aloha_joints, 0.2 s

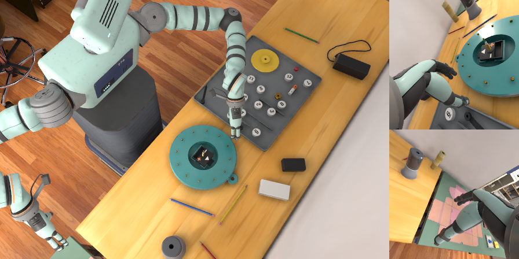R joints 126 141 -95 131 -121 88 -170, 361 -481 263, 1 0 -100, 94 -34 1, 81, tips 13 -10 103, 18 89 104, 3 90 105. L joints 66 64 -49 111 87 -69 37, 549 153 99, 1 -1 -100, -75 66 -1, 57, tips 13 -6 105, 20 -75 106, 5 -75 105. Torso joints 157. Base. Camera 718 -310 1198, -23 31 -92, 79 61 1
[1.151, 1.115, -0.858, 1.929, 1.521, -1.202, 0.654, 0.70, 0.013, -0.006, 0.105, 0.020, -0.075, 0.106, 0.005, -0.075, 0.105, 2.202, 2.468, -1.663, 2.285, -2.111, 1.535, -2.959, 1.00, 0.013, -0.010, 0.103, 0.018, 0.089, 0.104, 0.003, 0.090, 0.105, 0.157, 0.000, 0.000, 0.000]

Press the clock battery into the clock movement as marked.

[1.118, 1.212, -0.855, 1.958, 1.376, -1.268, 1.047, 0.75, 0.013, -0.003, 0.105, 0.020, -0.075, 0.105, 0.005, -0.076, 0.105, 2.201, 2.467, -1.663, 2.285, -2.112, 1.535, -2.958, 1.00, 0.013, -0.010, 0.103, 0.018, 0.089, 0.104, 0.003, 0.090, 0.105, 0.157, 0.000, 0.000, 0.000]
